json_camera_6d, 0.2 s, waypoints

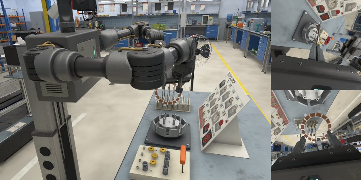R 176 -20 957, -8 41 91, -99 7 -12, 74. L 162 -50 1054, 12 91 -40, 8 -41 -91, 3. Base. Camera 575, -2 -93 -36
{"right": {"position": [0.176, -0.020, 0.957], "rotation": [0.117, 0.907, -0.404, -0.990, 0.073, -0.123], "gripper": 0.074}, "left": {"position": [0.162, -0.050, 1.054], "rotation": [0.990, -0.072, 0.124, 0.084, -0.411, -0.908], "gripper": 0.003}, "base": [0.000, 0.000, 0.000]}

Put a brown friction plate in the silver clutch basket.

{"right": {"position": [0.173, -0.008, 0.983], "rotation": [0.113, 0.908, -0.404, -0.990, 0.071, -0.119], "gripper": 0.074}, "left": {"position": [0.162, -0.051, 1.054], "rotation": [0.990, -0.072, 0.124, 0.084, -0.412, -0.908], "gripper": 0.000}, "base": [0.000, 0.000, -0.001]}
